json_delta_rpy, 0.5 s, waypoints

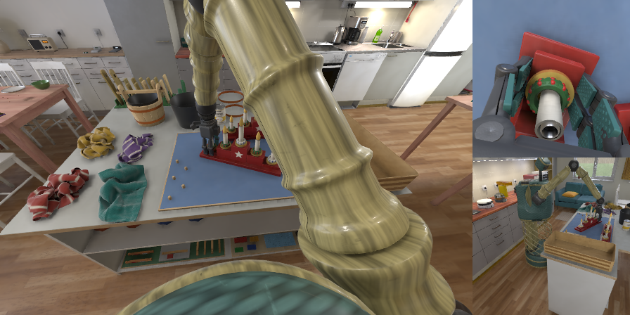R 787 -137 47, 0 0 -100, 78 -62 0, 57. Base. Head -20 43. Camera 128 -29 592, 69 -25 -68, -34 -94 0

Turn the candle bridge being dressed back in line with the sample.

{"arm": {"position": {"x": -8.9, "y": 6.2, "z": 0.8}, "rotation": {"roll": 0.0, "pitch": 0.0, "yaw": 5.0}, "grip": 0.42}, "base": {"forward": -0.1, "left": 0.0, "turn_left": 0.0}}
